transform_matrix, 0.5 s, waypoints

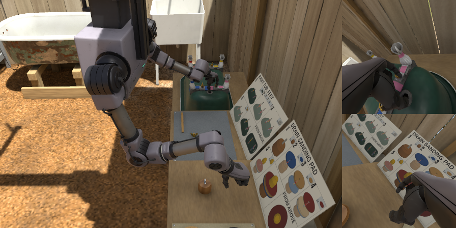R 499 -191 168, 0 0 -100, 84 54 0, 30, tips 15 15 124, 23 77 125, 5 43 74, -11 40 66, -27 38 59. L 326 672 58, 2 2 -100, -45 -89 -3, 33, tips 14 -15 124, 24 -83 126, 5 -43 74, -11 -40 66, -27 -38 59. Base. Camera 450 -1010 1111, -19 78 -60, 98 21 -3
right matrix: -0.545 0.839 -0.001 0.499 0.839 0.545 0.001 -0.191 0.001 0.000 -1.000 0.168; gripper: 0.030; thumb: 0.015 0.015 0.124; index: 0.023 0.077 0.125; middle: 0.005 0.043 0.074; ring: -0.011 0.040 0.066; little: -0.027 0.038 0.059
left matrix: 0.895 -0.446 0.024 0.326 -0.447 -0.895 0.019 0.672 0.014 -0.028 -1.000 0.058; gripper: 0.033; thumb: 0.014 -0.015 0.124; index: 0.024 -0.083 0.126; middle: 0.005 -0.043 0.074; ring: -0.011 -0.040 0.066; little: -0.027 -0.038 0.059
base: 0.000 0.000 0.000

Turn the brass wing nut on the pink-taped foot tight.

right matrix: -0.545 0.839 -0.001 0.499 0.839 0.545 0.000 -0.192 0.001 -0.001 -1.000 0.168; index: 0.024 0.077 0.125; ring: -0.012 0.041 0.065; little: -0.027 0.038 0.060
left matrix: 0.895 -0.445 0.022 0.320 -0.445 -0.895 0.015 0.673 0.013 -0.023 -1.000 0.057; gripper: 0.029; thumb: 0.015 -0.015 0.124; index: 0.023 -0.074 0.126; middle: 0.005 -0.043 0.073
